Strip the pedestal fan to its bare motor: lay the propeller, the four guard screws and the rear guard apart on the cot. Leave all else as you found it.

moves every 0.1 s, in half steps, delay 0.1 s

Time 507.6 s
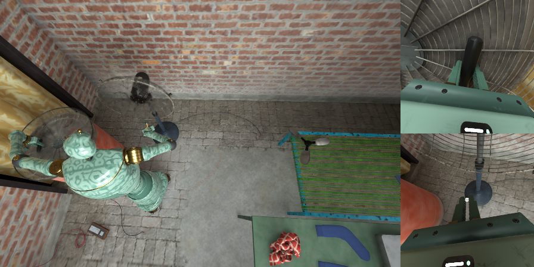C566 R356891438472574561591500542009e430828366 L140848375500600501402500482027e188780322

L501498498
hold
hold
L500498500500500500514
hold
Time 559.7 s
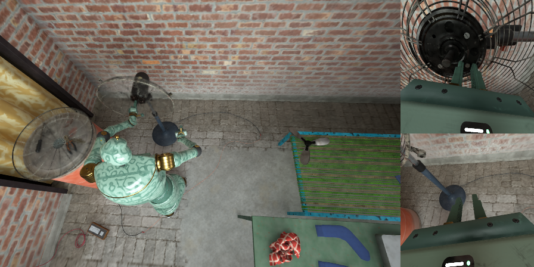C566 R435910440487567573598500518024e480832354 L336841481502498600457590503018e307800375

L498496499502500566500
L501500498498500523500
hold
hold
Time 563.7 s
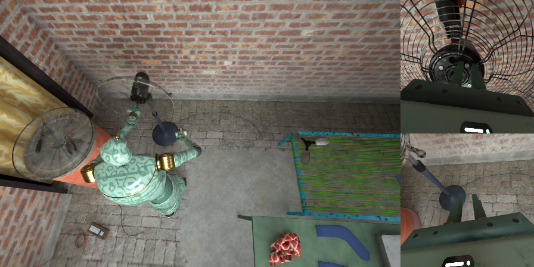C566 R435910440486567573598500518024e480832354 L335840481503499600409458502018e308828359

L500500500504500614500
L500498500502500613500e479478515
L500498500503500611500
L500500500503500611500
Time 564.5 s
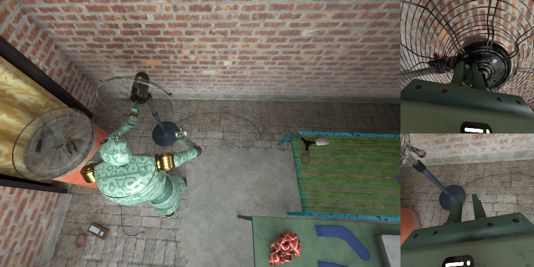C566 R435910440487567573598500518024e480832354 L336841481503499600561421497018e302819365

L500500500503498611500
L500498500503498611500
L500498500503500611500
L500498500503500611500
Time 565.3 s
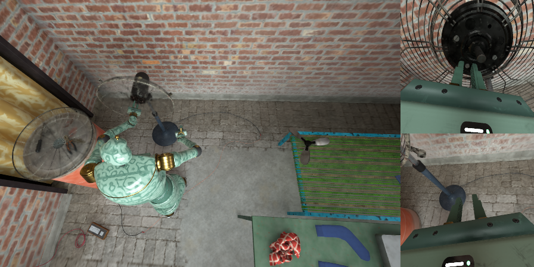C566 R435910440487567573598500518024e480832354 L336841481502498600573569499018e303808371

L500500500502498610500
L500498500502500613500
L500498500502500613500e512470514
L500498500502498610500
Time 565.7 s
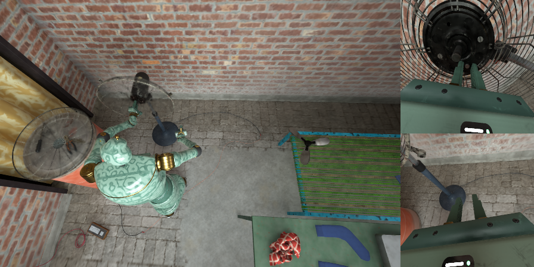C566 R435910440487567573598500518024e480832354 L336841481503498600508600502018e304805373

L500498500502498610500
L501498498502498603500
L500498500502498566500
L500500500501500523500
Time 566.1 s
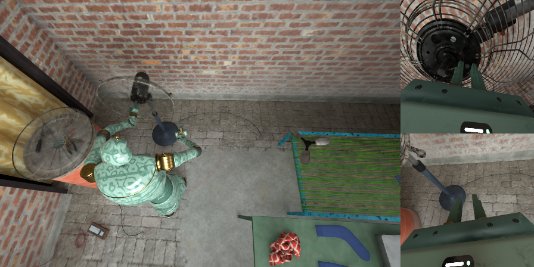C566 R435910440487567573598500518024e480832354 L336841481502498600433574503018e307799375

hold
hold
L501498498498500452482
L501500498497500406500
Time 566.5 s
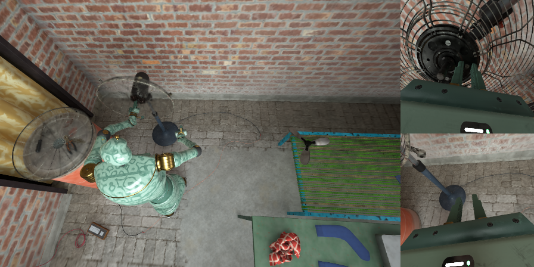C566 R435910440486567573598500518024e480832354 L336841481503498600429570503018e307800375

L500500497498502390500
L500500497497502389500
L501500498497502389500e489518492
L501500498498500387500
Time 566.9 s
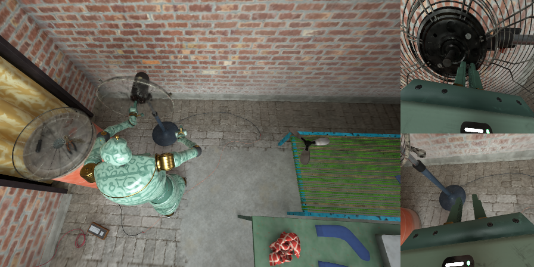C566 R435910440486567573598500518024e480832354 L336841481503499600502600501009e304804373

L501500498498500387500
L500498497497502389500
L500498497497502389500
L500498497497500389500
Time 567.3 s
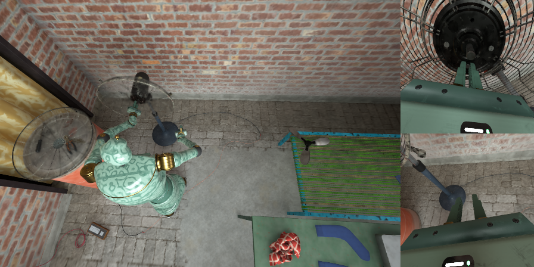C566 R435910440486567573598500518024e480832354 L336841481503499600576565498009e302810370

L500498497497500389500e500520490
L500498497497500389500
L500498497497500389500
L500498497497500389500
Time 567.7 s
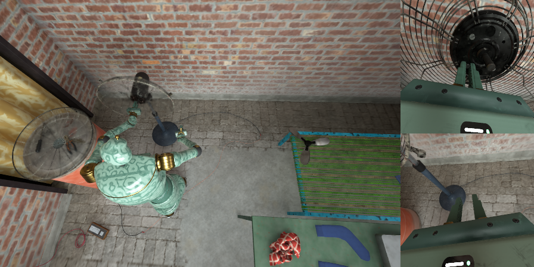C566 R435910440487567573598500518024e480832354 L336841481503499600600497497009e302813368

L500498497497498389500
L500498497497498389500
L500498497497500389500e505520489
L500498497497500389500
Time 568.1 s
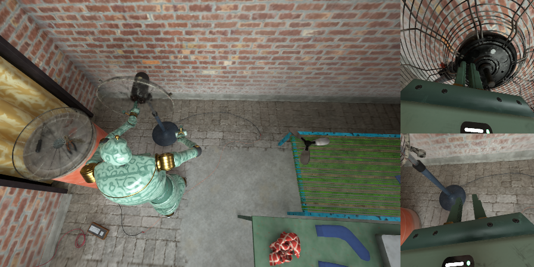C566 R435910440486567573598500518024e480832354 L336841481503499600557418497009e303820365

L500498497497500389500
L498498496497500389500
L498498496497500389500
L500500497495500388500e513516489
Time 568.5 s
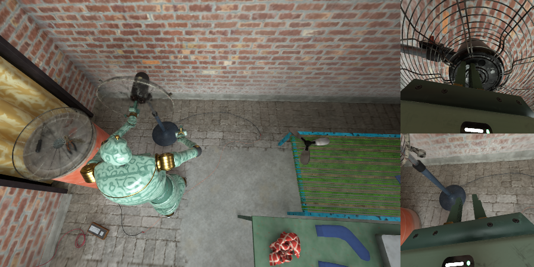C566 R435910440486567573598500518024e480832354 L336841481504498600477403499009e306825362

L500500497495500388500
L501500496495500388500
L501500496497500389500
L501500496496500396500
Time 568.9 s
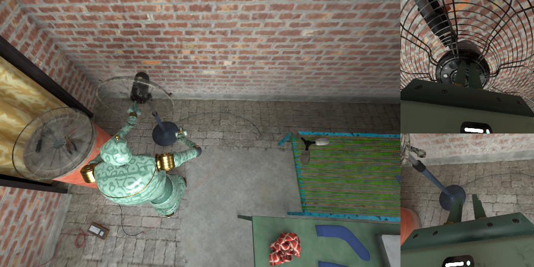C566 R435910440486567573598500518024e480832354 L336841481503498600412452502009e309828359

L501500496498500434500
L502500497499500477500
hold
hold
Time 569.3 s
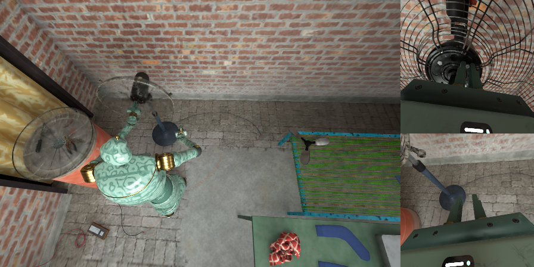C566 R435910440486567573598500518024e480832354 L335841481503498600401490503009e311829359

L502500497500500547510e486494505
L502500497503500594509
L500500497503500611500
L501500498503498611500
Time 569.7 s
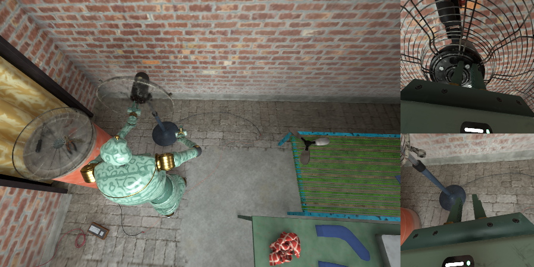C566 R435910440486567573598500518024e480832354 L336841481503498600410457502018e308828360

L500498500504498614500
L500500500502498613500e485478514
L500500500503500611500
L498500499503500611500
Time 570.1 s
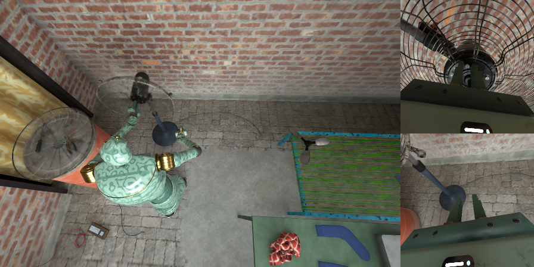C566 R435910440487567573598500518024e480832354 L336841481503499600482402499018e305823363

L498500499503498611500
L500498500503498611500
L500498500503500611500e489474515
L498500499502500613500
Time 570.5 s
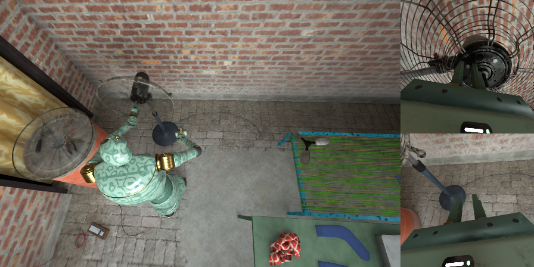C566 R435910440487567573598500518024e480832354 L336841481503498600561420497018e303819365

L498498499503498611500
L500498500503498611500
L500498500503498611500
L500500500503500611500e498470516
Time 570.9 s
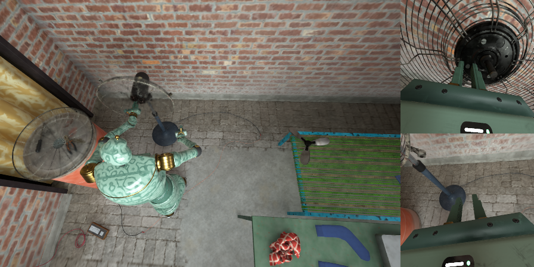C566 R435910440487567573598500518024e480832354 L336841481502498600600492498018e302814368

L500498500502500610500
L500498500502498610500
L501498498503498611500
L500498500502498613500
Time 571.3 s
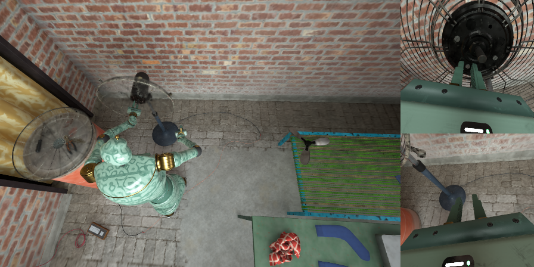C566 R435910440487567573598500518024e480832354 L336841481503499600580560499018e302810370

L498498499503498611500
L500498500503500611500e511470513
L500498500502500610500
L500498500502498613500
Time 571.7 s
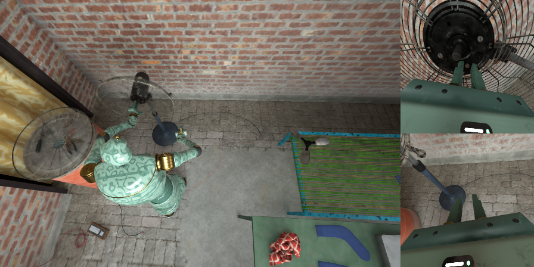C566 R435910440487567573598500518024e480832354 L336841481503498600498600502018e304803374

L500498500503498611500
L500498500502498603500
L498498499502498566500
L501500498
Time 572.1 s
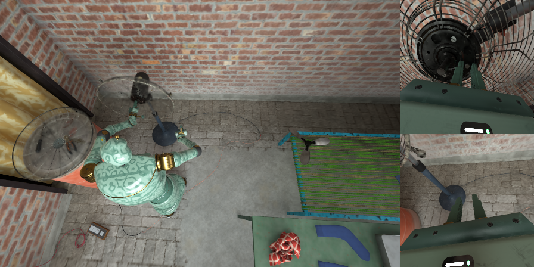C566 R435910440487567573598500518024e480832354 L336841481503498600428570503018e307799375

hold
hold
L501500498497500453482
L500500497497502406500
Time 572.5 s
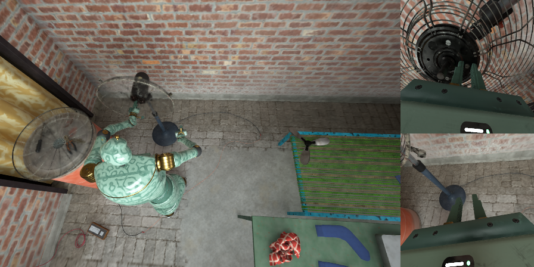C566 R435910440486567573598500518024e480832354 L336841481503498600429570503018e306800375

L500500497498502390500e487520491
L500500497497500389500
L500500497497500389500
L500500497498500387500
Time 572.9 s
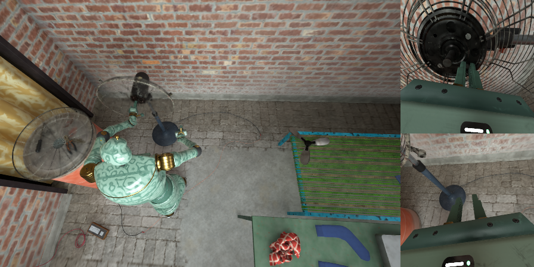C566 R435910440487567573598500518024e480832354 L336841481502499600502600501009e304804373

L500498497498502387500
L500498497497502389500
L500498497497500389500
L500498497497500389500e498522489
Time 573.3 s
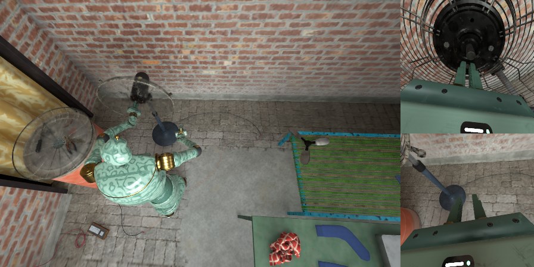C566 R435910440487567573598500518024e480832354 L336841481503499600576565498009e302810370

L500498497497500389500
L500498497498500390500
L500498497498498387500
L500498497498498387500
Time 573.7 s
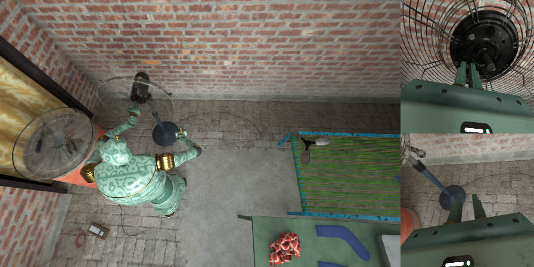C566 R435910440487567573598500518024e480832353 L336841481503499600599487497009e302815367

L500498497497500389500e500520490
L498498496497500389500
L498498496497500389500
L498498496497500389500
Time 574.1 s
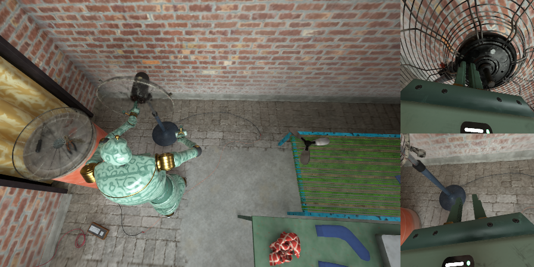C566 R435910440487567573598500518024e480832353 L336841481503499600565424497009e302819365

L498498496497500389500
L498498496497500389500
L498498496497500389500e511518488
L498498496497500389500
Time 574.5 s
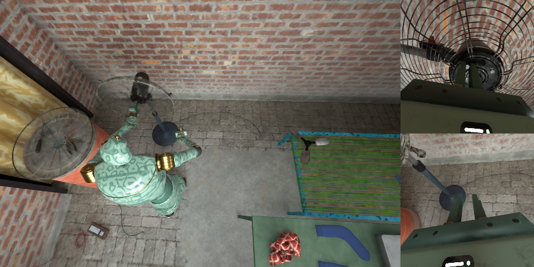C566 R435910440487567573598500518024e480832354 L336841481504498600477403499009e305825362

L498498496495500388500
L501498496495500388500
L501498496497500389500
L501498496496500396500e514514491
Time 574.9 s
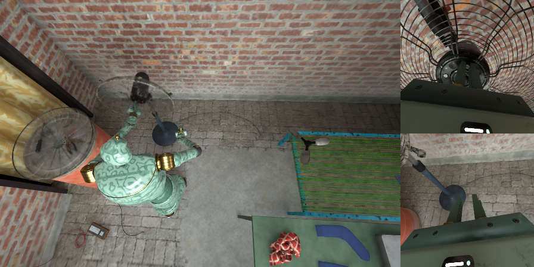C566 R435910440486567573598500518024e480832354 L336841481503499600412452502009e309828359

L501498496497500436500
L501500496499500477500
hold
hold
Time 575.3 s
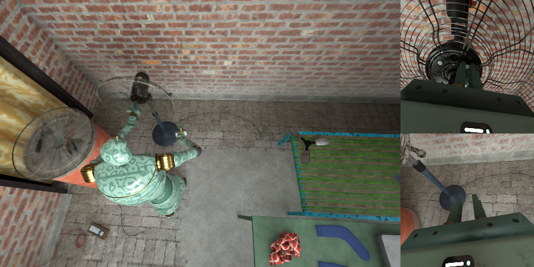C566 R435910440486567573598500518024e480832354 L335841481503499600401490503009e310829359

L501500496502498548510
L501500496503498594509
L501500496503500611500
L501498498502500613500e478480514
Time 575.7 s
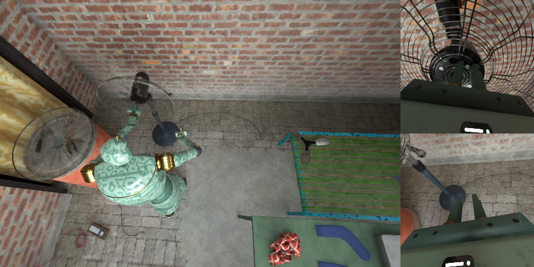C566 R435910440486567573598500518024e480832354 L335841480502498600414448501018e308828360

L500500500502498613500
L499500502503500611500
L498500499503500611500
L498498499503500611500
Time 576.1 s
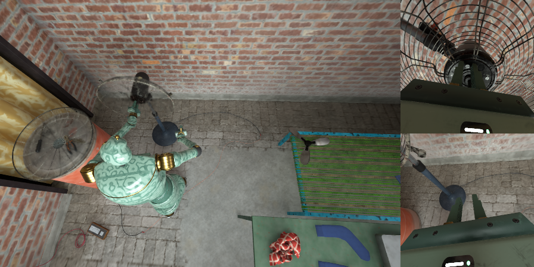C566 R435910440486567573598500518024e480832353 L336841481503499600481402499018e304823362

L501498498503500611500
L500498500503498611500e491474516
L500500500503498611500
L500498500503500611500
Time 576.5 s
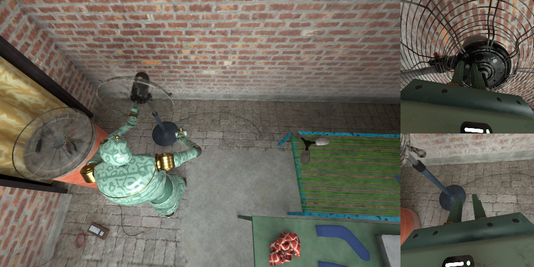C566 R435910440487567573598500518024e480832353 L336841480503499600552414498018e303820364

L500500500502500613500
L500498500503498611500
L500498500503498611500
L500498500503500611500e498472516
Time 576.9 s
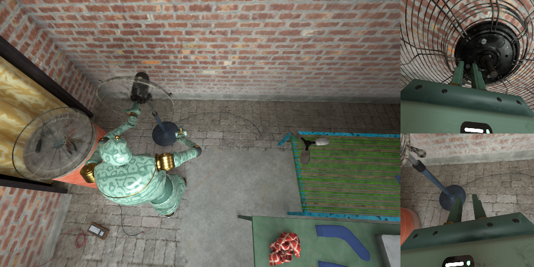C566 R435910440487567573598500518024e480832354 L336841481502499600600492498018e302814368

L498498499502500613500
L498498499503498611500
L500498500503498611500
L501498498503500611500
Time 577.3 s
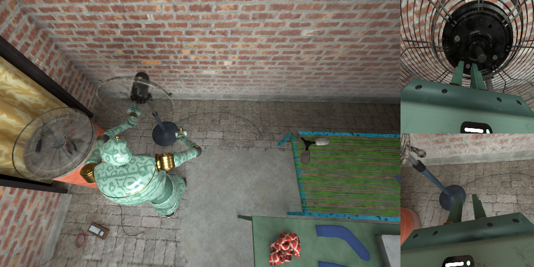C566 R435910440487567573598500518024e480832354 L336841480502498600573569500018e302809371

L500498500502498610500e509470514
L500498500502498610500
L500498500503498611500
L500500500503498611500
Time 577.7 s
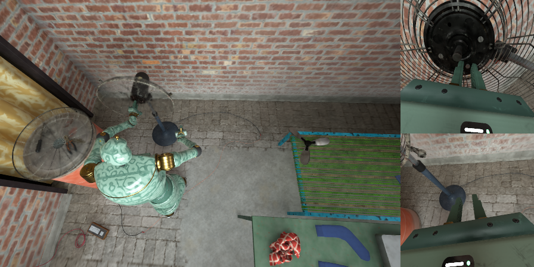C566 R435910440487567573598500518024e480832354 L336841481503498600498600502018e304803373

L500498500503498611500
L500496500501498604500
L498498499500498564500
L500500500501500523500
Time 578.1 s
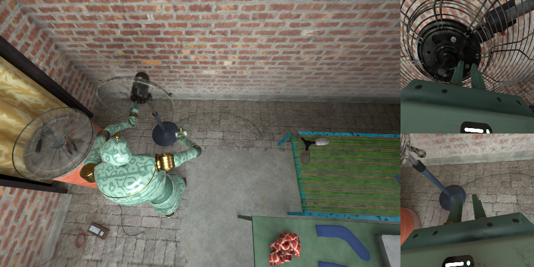C566 R435910440487567573598500518024e480832354 L336841481502498600428570503018e307799375

hold
hold
L501498498498500452482e494502498
L500500497497502406500
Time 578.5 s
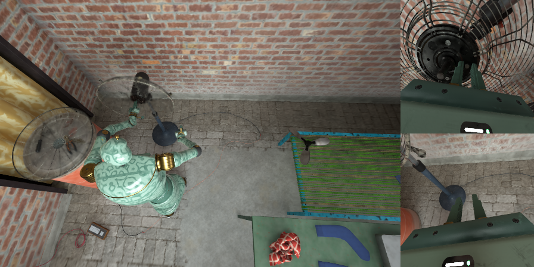C566 R435910440486567573598500518024e480832354 L336841481503498600428570503018e307800375

L500500497497502389500
L500500497497502389500
L500500497497500389500
L500500497497500389500
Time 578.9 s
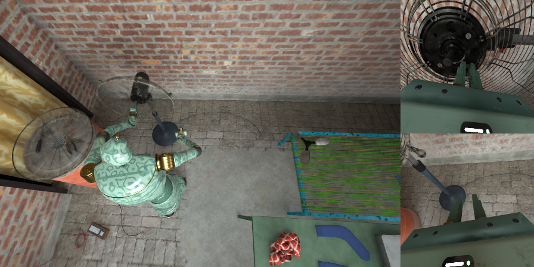C566 R435910440486567573598500518024e480832354 L336841481503499600492600502009e304803373

L501498496498500387500e493520490
L501498496498500387500
L501498496498502387500
L501498496497502389500
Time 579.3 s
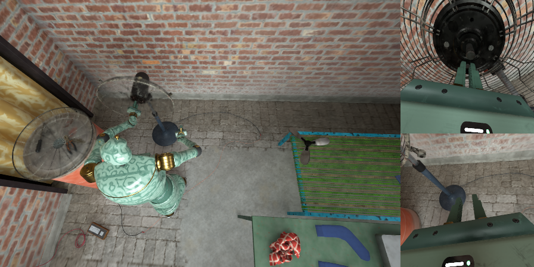C566 R435910440487567573598500518024e480832354 L336842481502499600576565499009e302810370

L501498496497500389500
L501496496497500389500
L500496497498500387500
L498496496498500387500e502522487
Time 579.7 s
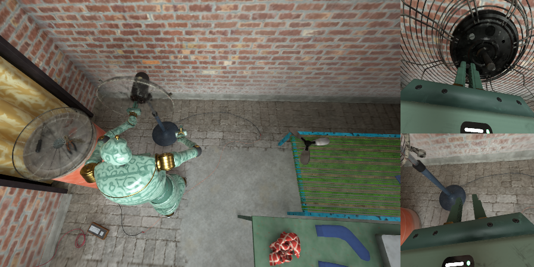C566 R435910440487567573598500518024e480832354 L336841481503499600599488496009e301816367

L498496496497498389500
L498496496497498389500
L498496496498500387500
L498498496498500387500
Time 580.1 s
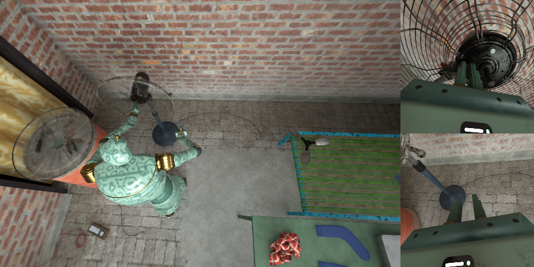C566 R435910440487567573598500518024e480832353 L336841481503499600557418497009e303820364

L498498496497498389500e507520488
L498498496495498388500
L498498496497500389500
L498498496497500389500
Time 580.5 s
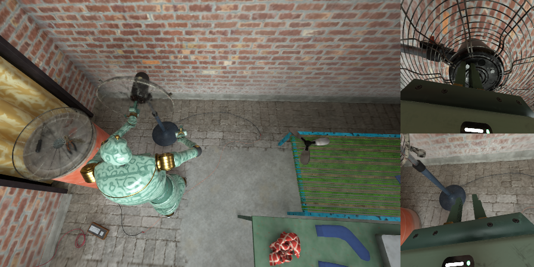C566 R435910440486567573598500518024e480832354 L336841481503499600477403499009e305825362

L498498496497500389500
L498500496497500389500
L498500496497500389500e513514489
L499500494496500396500
